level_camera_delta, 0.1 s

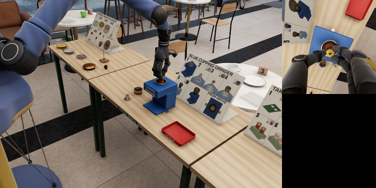R 135 676 1287, 0 100 0, -60 0 -80, 14, tips 0 -19 175, 15 18 177, -15 17 177. Base. Camera 1683, 1 53 84, 100 -2 0

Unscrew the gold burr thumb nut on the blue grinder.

R498501500499447500486t500516494i500487495m500488496 B500500500
